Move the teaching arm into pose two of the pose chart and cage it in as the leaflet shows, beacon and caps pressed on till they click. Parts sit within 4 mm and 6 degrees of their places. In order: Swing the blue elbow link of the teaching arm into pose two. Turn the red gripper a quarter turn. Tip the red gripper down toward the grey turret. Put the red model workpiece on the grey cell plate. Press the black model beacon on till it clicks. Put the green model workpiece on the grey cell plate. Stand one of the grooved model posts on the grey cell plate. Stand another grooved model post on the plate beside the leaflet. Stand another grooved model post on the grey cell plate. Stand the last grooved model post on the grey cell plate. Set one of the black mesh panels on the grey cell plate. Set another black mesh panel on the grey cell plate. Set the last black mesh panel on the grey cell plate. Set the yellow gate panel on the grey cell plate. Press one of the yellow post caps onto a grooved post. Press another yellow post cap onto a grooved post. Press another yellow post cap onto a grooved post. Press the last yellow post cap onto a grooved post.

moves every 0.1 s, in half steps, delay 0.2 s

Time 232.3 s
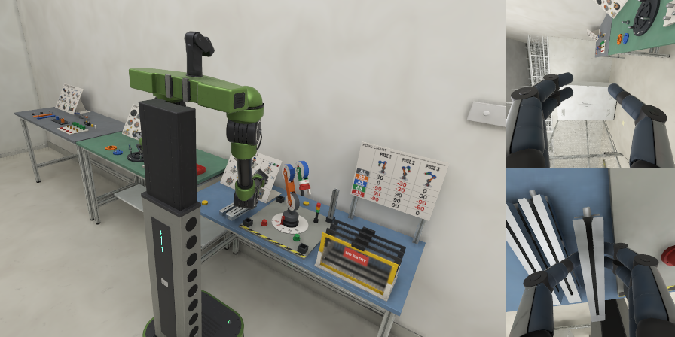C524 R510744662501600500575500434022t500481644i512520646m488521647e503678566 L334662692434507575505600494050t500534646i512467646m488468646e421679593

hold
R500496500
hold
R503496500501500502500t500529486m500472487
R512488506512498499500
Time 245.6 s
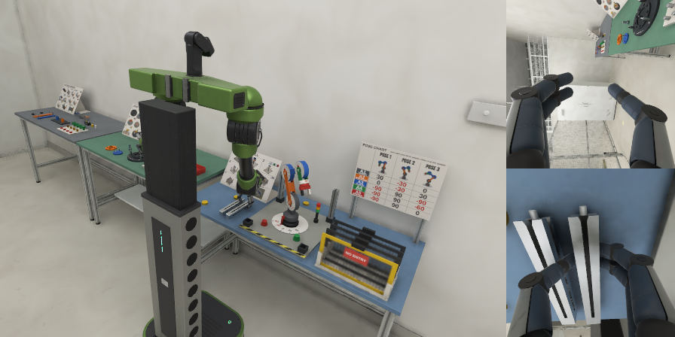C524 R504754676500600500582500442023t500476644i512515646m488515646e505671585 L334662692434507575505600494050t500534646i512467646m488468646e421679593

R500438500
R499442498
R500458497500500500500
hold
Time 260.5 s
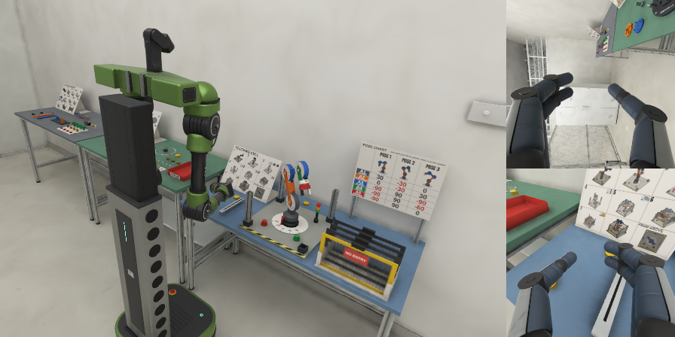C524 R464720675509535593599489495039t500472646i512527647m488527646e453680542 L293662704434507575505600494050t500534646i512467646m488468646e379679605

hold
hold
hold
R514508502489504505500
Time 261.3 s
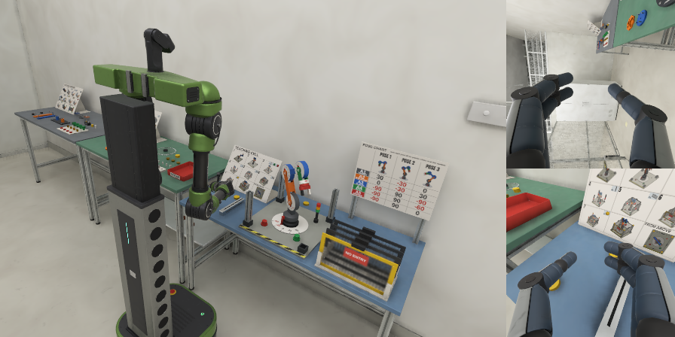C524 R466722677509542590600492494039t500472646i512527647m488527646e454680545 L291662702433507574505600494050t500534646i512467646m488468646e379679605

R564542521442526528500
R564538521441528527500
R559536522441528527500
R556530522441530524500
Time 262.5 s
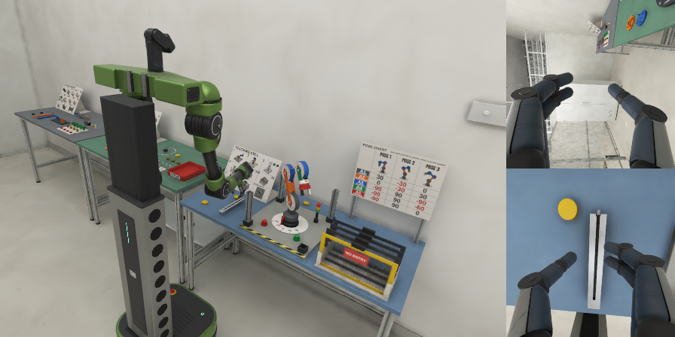C524 R490739684504599515585505447039t500472646i512527647m488527646e471673589 L292662703433507574505600494050t500534646i512467646m488468646e379679605

hold
R502498499496504501500
hold
hold
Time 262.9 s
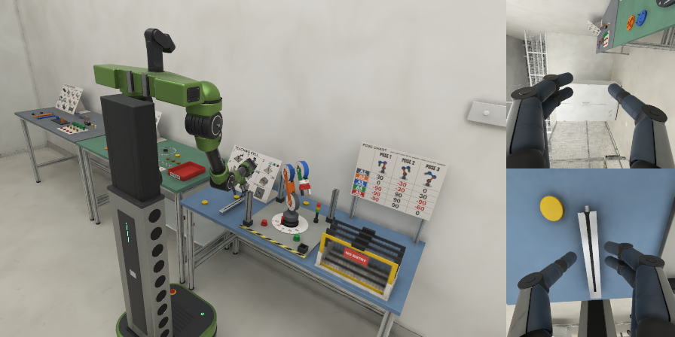C524 R492740685500600500580500440039t500472646i512527647m488527646e473670595 L291662703433507574505600494050t500534646i512467646m488468646e379679605

hold
R499522498500498500500
R497544500
R497560500
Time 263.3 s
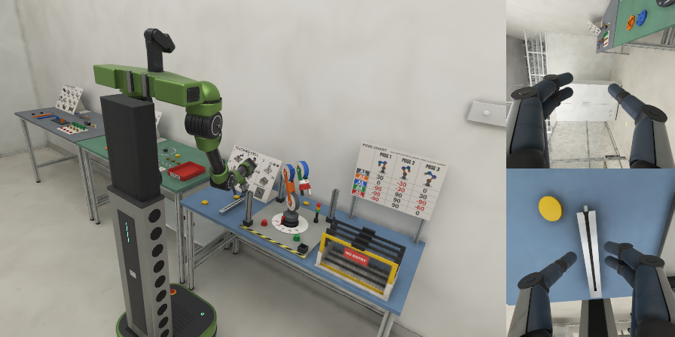C524 R492740685500600500580500440039t500472646i512527647m488527646e473670595 L291662702433507574505600494050t500534646i512467646m488468646e379679605

R497564500500498500500
R499560498
R499552498
R500534497
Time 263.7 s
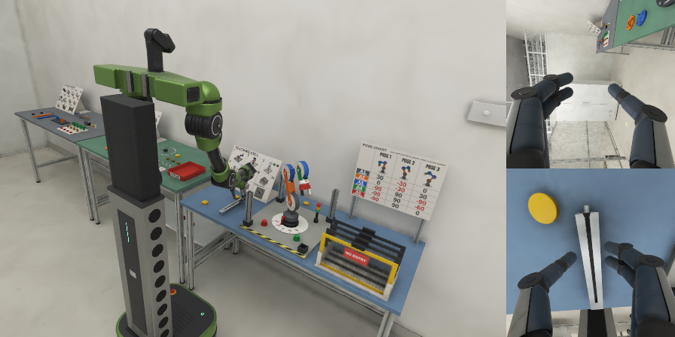C524 R491750685500600499580500441039t500472646i512527647m488527646e475668598 L292662703433507574505600494050t500534646i512467646m488468646e379679605

hold
hold
Rt500504500i500495500m500496500
Rt500505500m500495500
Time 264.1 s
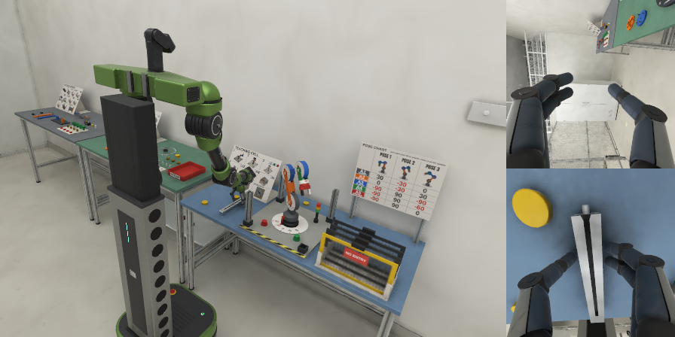C524 R491755685500600500581500441039t500472646i512527647m488527646e475667600 L291662703433507574505600494050t500534646i512467646m488468646e379679605

Rt500505500i500495500
Rt500505500i500495500m500495500
Rt500505500i500495500m500495500
Rt500502500i500495500
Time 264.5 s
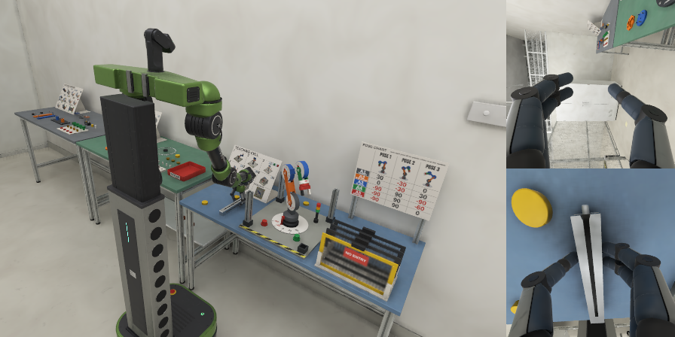C524 R491755685500600500581500441029t500477646i512522647m488522646e475667600 L291662703433507574505600494050t500534646i512467646m488468646e379679605

Rt500506498i500495498m500496499
Rt500519492i500485494m500487495
Rt500531485i500477490m500478491
Rt500533482i500474488m500475489
R499496498i500473488m500474489
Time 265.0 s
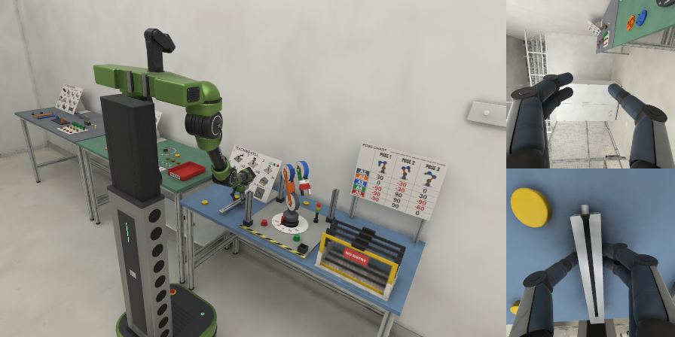C524 R491755685500600500581500441023t500480645i512520646m488520646e475667600 L292662703433507574505600494050t500534646i512467646m488468646e379679605

R499486498t500531484
R499474498t500530484
R499458498
R500446497
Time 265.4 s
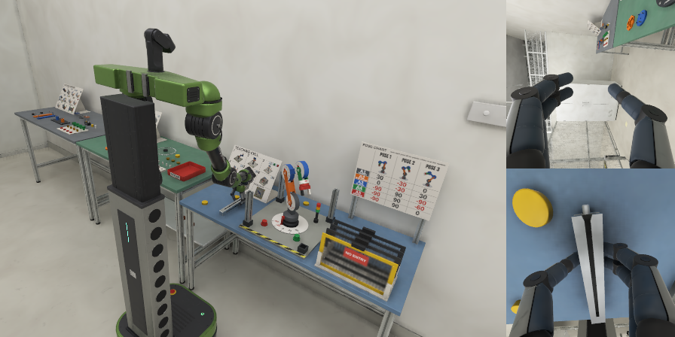C524 R491754685500600500581500441022t500481644i512520646m488520646e475667599 L291662703433507574505600494050t500534646i512467646m488468646e379679605

R500438497
R500440497
R500458497
hold
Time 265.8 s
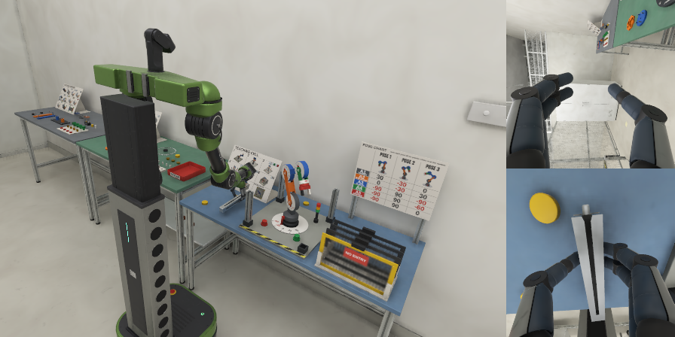C524 R491745685500600500581500441022t500481644i512520646m488520646e474669596 L291662703433507574505600494050t500534646i512467646m488468646e379679605

hold
R499494498
hold
hold
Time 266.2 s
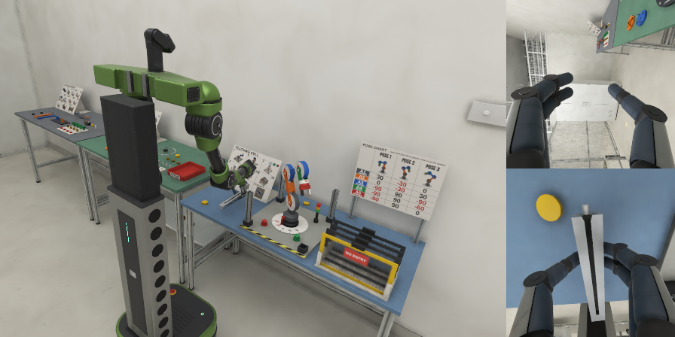C524 R491743685500600500581500441022t500481644i512520646m488520646e473670596 L292662703433507574505600494050t500534646i512467646m488468646e379679605

R518480487510498500500
R538462478522496500500t500529485m500473488
R564440465535494498500
R578422455547494497500
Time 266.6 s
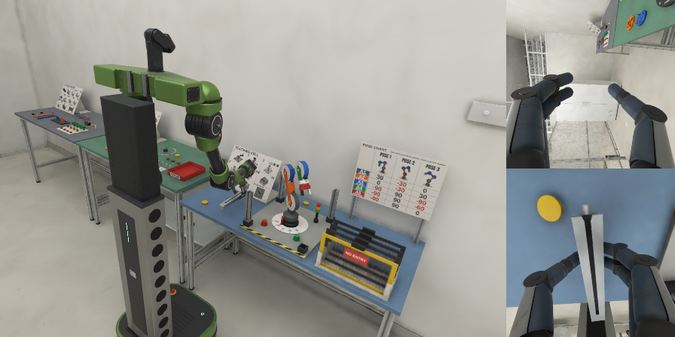C524 R494740684500600504581502441022t500481644i512520646m488520646e473671593 L291662703433507574505600494050t500534646i512467646m488468646e379679605

R587410449554494494500
R590404447559496493500
R588400444561498489500
R584398442562500488500
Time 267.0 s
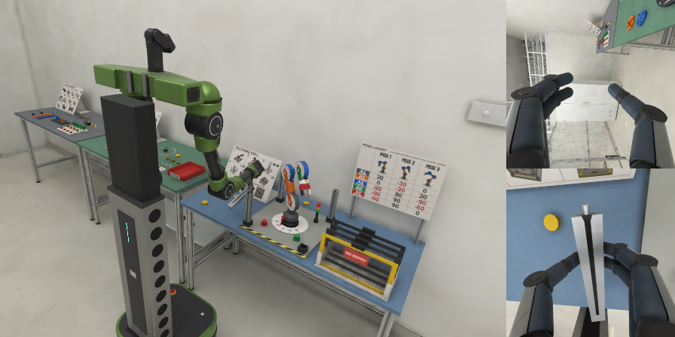C524 R507727678503595532583516447022t500481644i512520646m488520646e472676578 L292662702433507574505600494050t500534646i512467646m488468646e379679605

R579396438561502486500
R575396436562504484500
R568398430561508482500
R564400424559510483500
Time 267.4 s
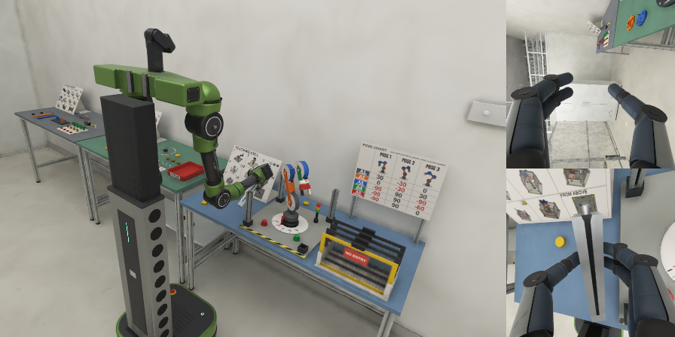C524 R520711669509578562584527454022t500481644i512520646m488520646e468679566 L292662702433507574505600494050t500534646i512467646m488468646e379679605

R560400419558512482500
R557402414555514481500
R553406412553516482500
R549410410549516483500
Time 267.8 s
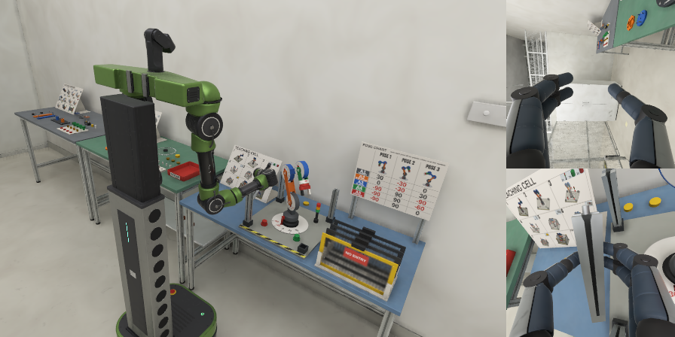C524 R530695657520553582585533458022t500481644i512520646m488520646e462681558 L292662702433507574505600494050t500534646i512467646m488468646e379679605

R542422420541514486500
R532438434532512490500
R519460457520508493500
R510478479512504496500
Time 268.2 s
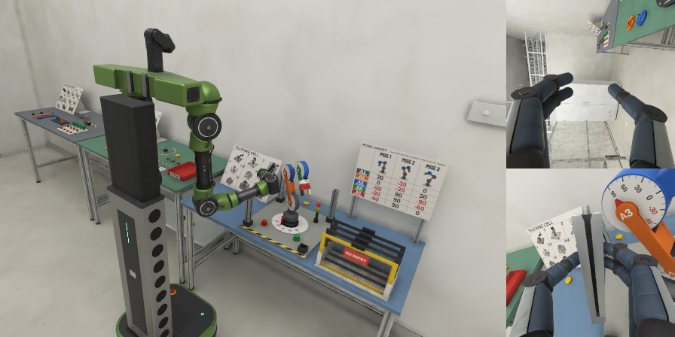C524 R538681644530530590585535460022t500481644i512520646m488520646e456681554 L292662702433507574505600494050t500534646i512467646m488468646e379679605

R503490491
hold
hold
Rt500529486i500472487m500472487
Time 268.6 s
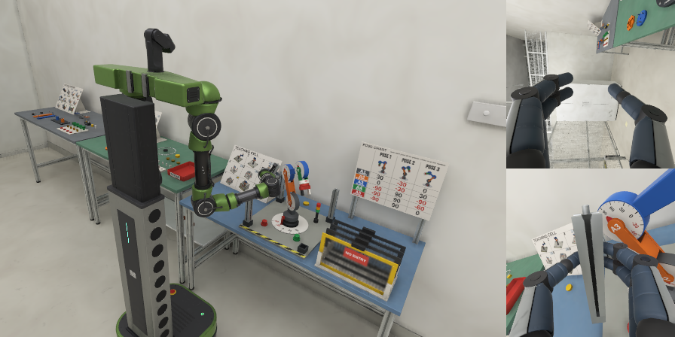C524 R539679642532525591584536460022t500481644i512520646m488520646e455681554 L292662702433507574505600494050t500534646i512467646m488468646e379679605

B500499499
B498492492
B495480480
B492466466
B489455454
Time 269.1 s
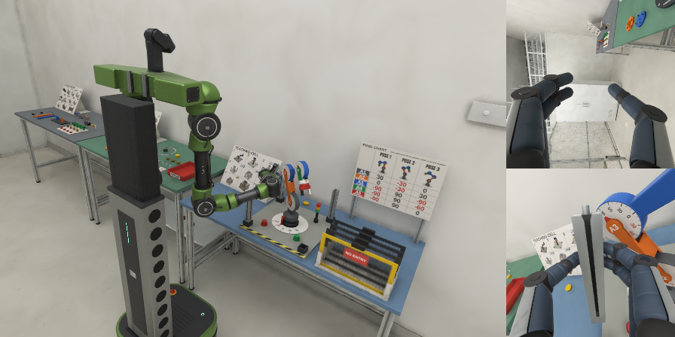C524 R541679639534525591584535459022t500481644i512520646m488520646e457681549 L295663704435508575505600494050t500534646i512467646m488468646e383679602

B486448447
B485445444
B486447446
B488455453
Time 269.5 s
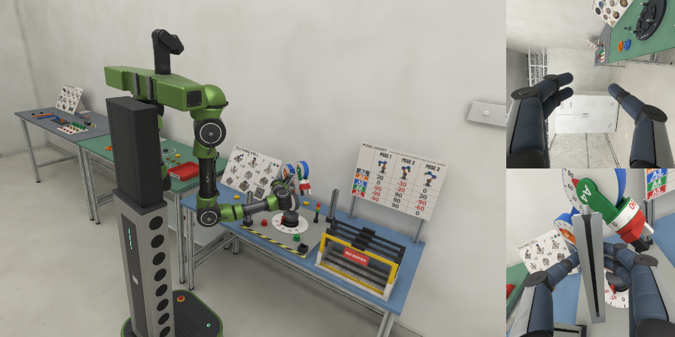C524 R564679600547525585577536447022t500481644i512520646m488520646e468681523 L329661699446507584503600494050t500534646i512467646m488468646e402679586

B491465463
B494478477
B498492491
hold
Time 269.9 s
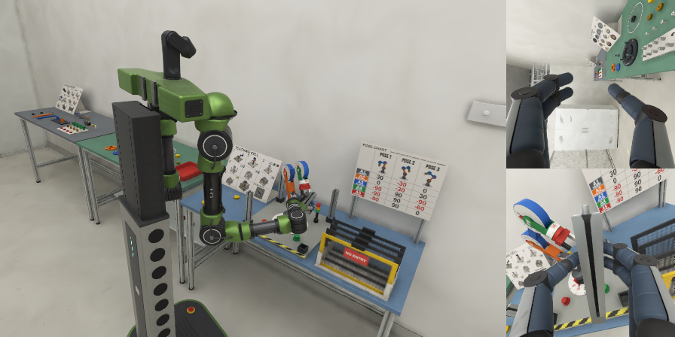C524 R578679563557525578569536438022t500481644i512520646m488520646e472681503 L359661692458507590503600494050t500534646i512467646m488468646e414679574

hold
hold
hold
hold
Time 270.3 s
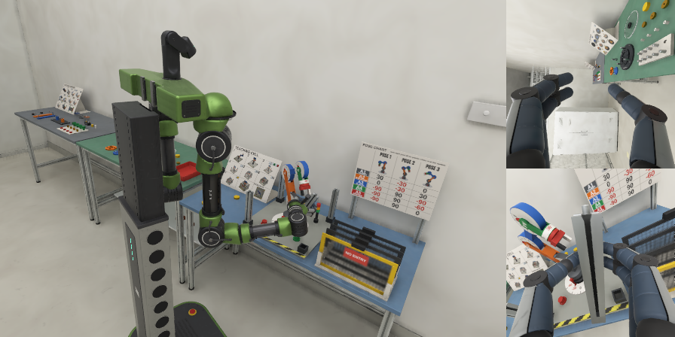C524 R577679563558525578569536437022t500481644i512520646m488520646e472681503 L359662694458508591503600493050t500534646i512467646m488468646e414679574

hold
hold
hold
Rt500528487m500472486
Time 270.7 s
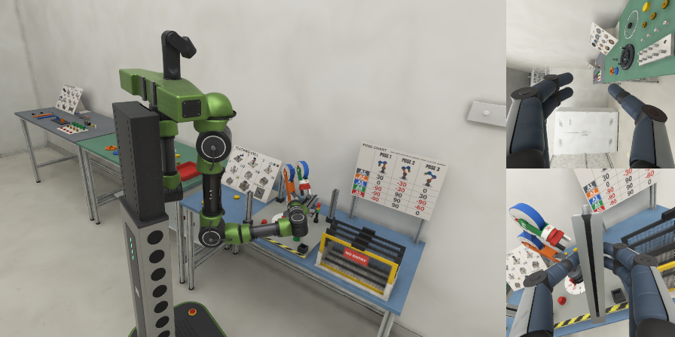C524 R578679562558525578569536437022t500481644i512520646m488520646e472681503 L360661692458507591503600493050t500534646i512467646m488468646e414679574

hold
hold
R498500499501500498500
R501516508500500490500
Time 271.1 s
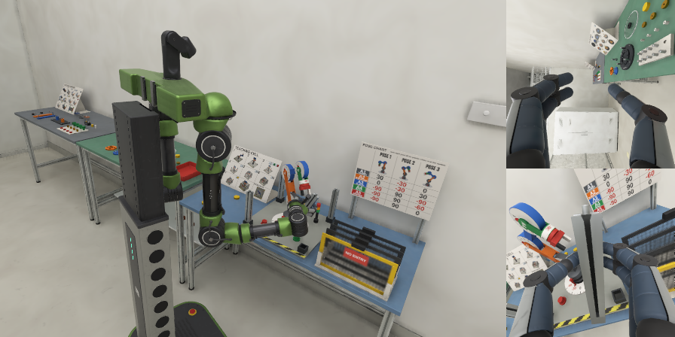C524 R578679562558525578569536437022t500480644i512520646m488520646e472681503 L359662693458507591503600493050t500534646i512467646m488468646e414679574

R502536520498500480500
R506564535497500468500
R508584545497498455500
R510596549498498448500
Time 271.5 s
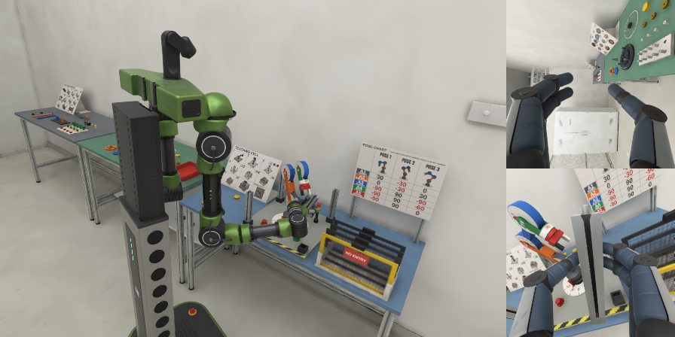C524 R579682564559522578571531437022t500480644i512520646m488520646e472681503 L359662693458507591503600493050t500534646i512467646m488468646e414679574

R508596545498500448500
R506586535496500456500
R502570524497500468500
R500544513498500480500
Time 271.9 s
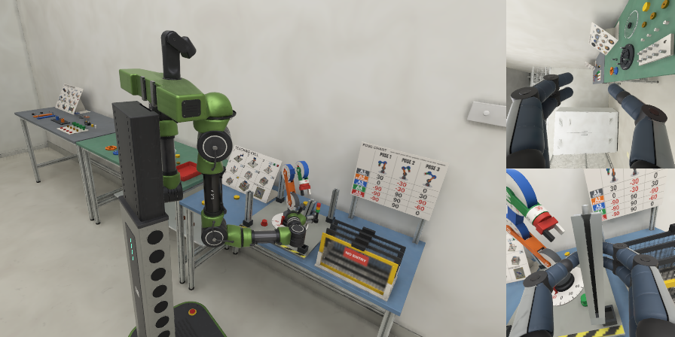C524 R581697572563506578577510437022t500480644i512519646m488520646e476681503 L359662693458507591503600493050t500534646i512467646m488468646e414679574

hold
hold
hold
hold
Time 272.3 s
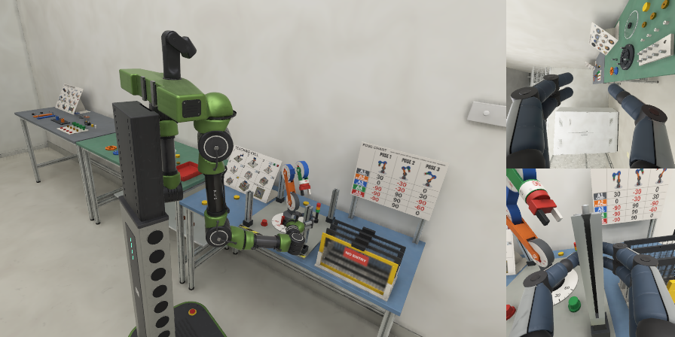C524 R581704574563500578578501437022t500480644i512519646m488519646e478681504 L359662693458507591503600493050t500534646i512467646m488468646e414679574

hold
R499506494500498500500
R499514494
R499520494500496500500
R500520497
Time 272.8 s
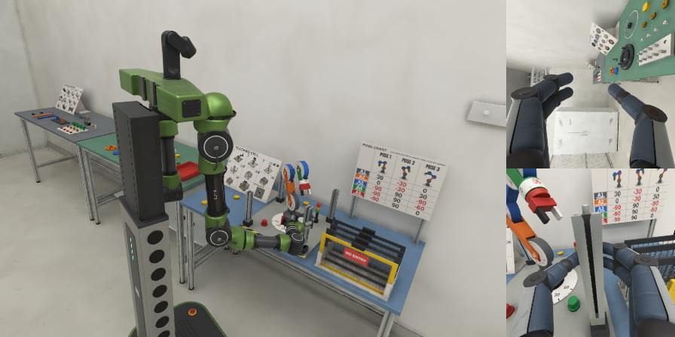C524 R581705574563500578578500437022t500480644i512519646m488519646e479681504 L359662693458507591503600493050t500534646i512467646m488468646e414679574

R500518497
R498516499
R498514499
R498514499
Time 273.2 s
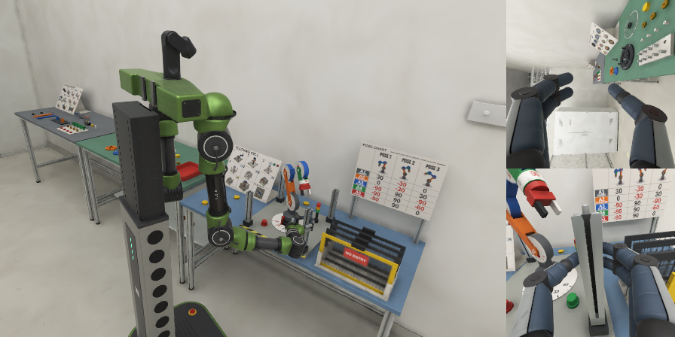C524 R581708573562500579579501438022t500480644i512519646m488519646e480681504 L360662693458507591503600493050t500534646i512467646m488468646e414679574

hold
hold
hold
hold
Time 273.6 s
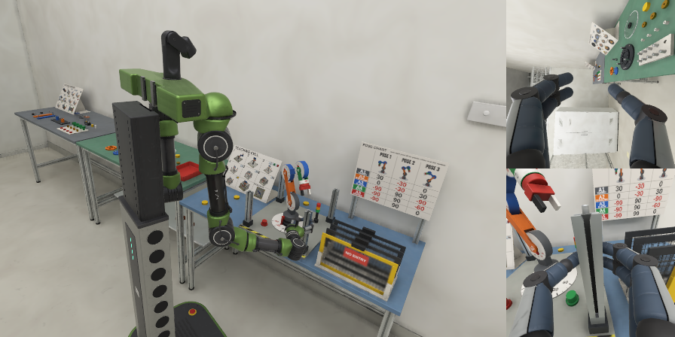C524 R581711573562500579579501438022t500480644i512519646m488519646e481680504 L359662693458507591503600493050t500534646i512467646m488468646e414679574

R497508498
R497516498
R498524499
R498524499
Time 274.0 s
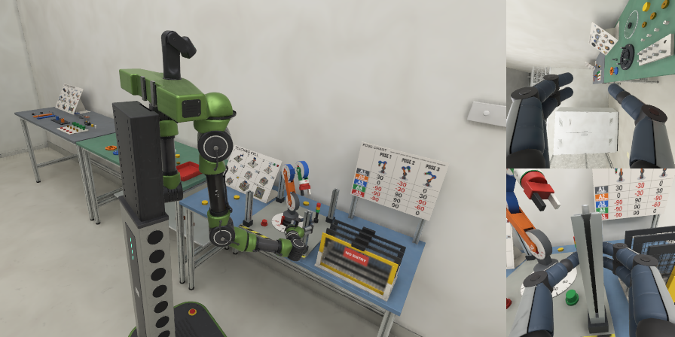C524 R581712573562500579579500438022t500480644i512519646m488519646e482680504 L359662693458507591503600493050t500534646i512467646m488468646e414679574

R498524499
R498522499
R498516499
hold
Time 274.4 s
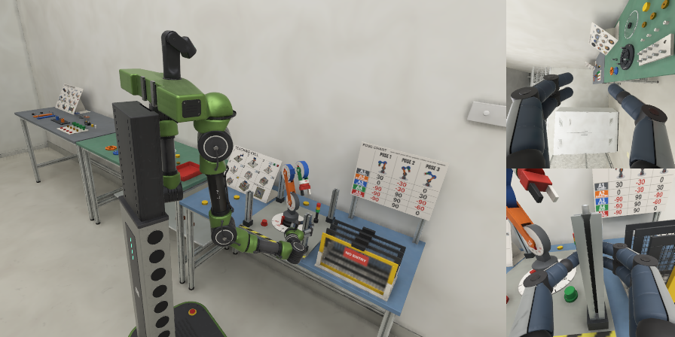C524 R581716573562500579579501438022t500480644i512519646m488519646e483680505 L360662693458507591503600493050t500534646i512467646m488468646e414679574

hold
hold
hold
R498500499
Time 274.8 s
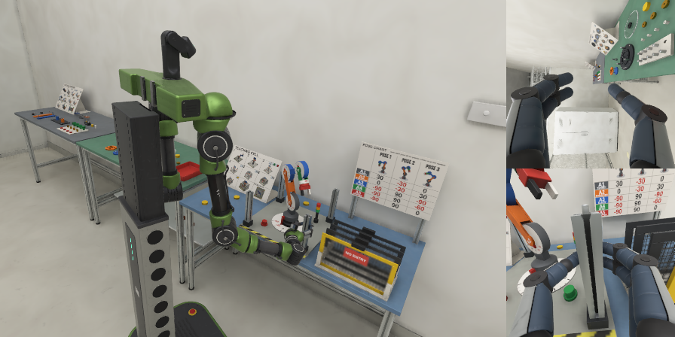C524 R581717574562500579579500438022t500480644i512519646m488519646e484680505 L359662693458507591503600493050t500534646i512467646m488468646e414679574

R498500499500500500500t500522491i500479491m500479491
Rt500508498i500492498m500492498
Rt500499500i500501500m500501500
Rt500498500i500502500m500502500
Rt500497500i500503500m500503500
Rt500497500i500503500m500503500
R498498499i500503500m500503500
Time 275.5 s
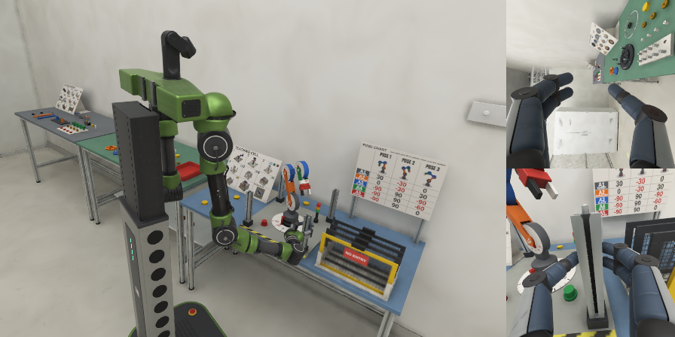C524 R581717573562500579579500438029t500476645i512522646m488522646e484680505 L359662693458507591503600493050t500534646i512467646m488468646e414679574

Rt500498500i500503500
Rt500498500i500503500m500502500
hold
R495498496t500495500i500504500m500505500
R483498479
R469498458500502500500i500503500
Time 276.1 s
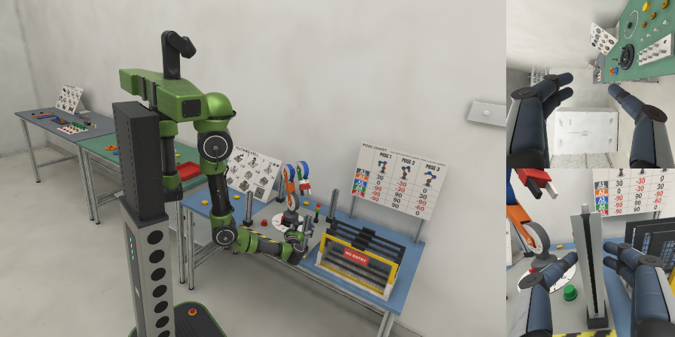C524 R581717573562500579579500438036t500473645i512527647m488526646e484680505 L359662693458507591503600493050t500534646i512467646m488468646e414679574

R462492432498504506500
R465484415496508515500t500504500i500496500m500496500
R494472417491518531500i500495500
R528460428487526543500
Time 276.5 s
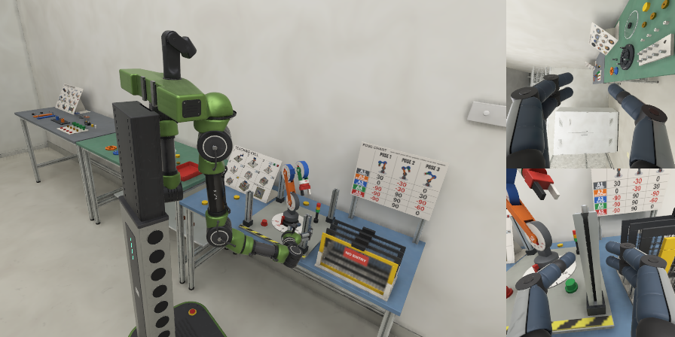C524 R577716565563502578578502437042t500470645i512529647m488529646e476681503 L359662693458507591503600493050t500534646i512467646m488468646e414679574

R557452443487532553500t500504500i500495500m500496500
R570448453486534557500t500504500m500496500
R575450459487538559500t500503499i500497499m500498499
R578450465487540559500t500514496i500489497m500489498
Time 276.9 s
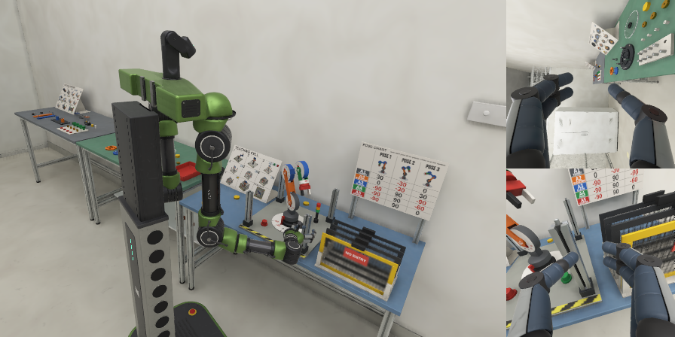C524 R583710554570525567565516426031t500475645i512523647m488524646e471681503 L359662693458507591503600493050t500534646i512467646m488468646e414679574

R579452470489542557500t500503499i500497499m500498500
R584452477488544554500t500512496i500490497m500491498
R588458482488548551500t500494503i500505502m500504502
R594462487488550551500
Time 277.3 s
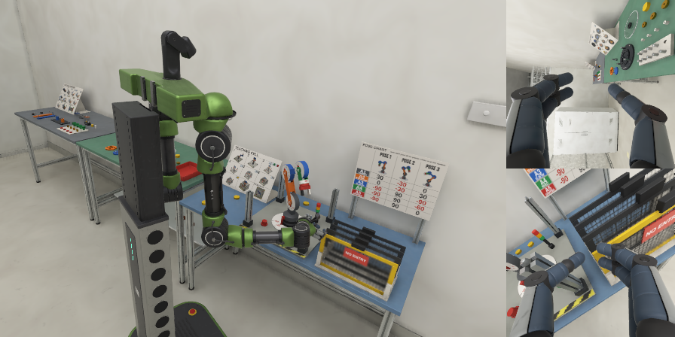C524 R596703549570552549541527413017t500483643i512516645m488518645e478681503 L359662693458507591503600493050t500534646i512467646m488468646e414679574

R600468492487552549500m500505502
R603472494486552547500
R602476496484554546500
R598478495486554545500
